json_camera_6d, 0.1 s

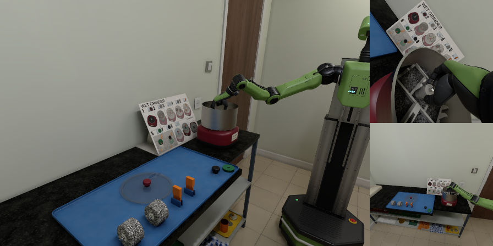R 210 -66 1355, 5 87 50, -93 -14 33, 32, tips 14 23 124, 24 69 125, 6 71 125, -10 43 55. Base. Camera 569, 3 -95 -33
{"arm": {"position": [0.210, -0.066, 1.355], "rotation": [-0.355, 0.478, -0.803, -0.934, -0.137, 0.331], "gripper": 0.032, "thumb": [0.014, 0.023, 0.124], "index": [0.024, 0.069, 0.125], "middle": [0.006, 0.071, 0.125], "ring": [-0.010, 0.043, 0.055]}, "base": [0.000, 0.000, 0.000]}

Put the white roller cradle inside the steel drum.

{"arm": {"position": [0.211, -0.099, 1.344], "rotation": [-0.330, 0.482, -0.812, -0.943, -0.129, 0.307], "gripper": 0.039, "thumb": [0.014, 0.017, 0.124], "index": [0.024, 0.076, 0.125], "middle": [0.006, 0.078, 0.125], "ring": [-0.010, 0.042, 0.057]}, "base": [0.000, 0.000, 0.000]}
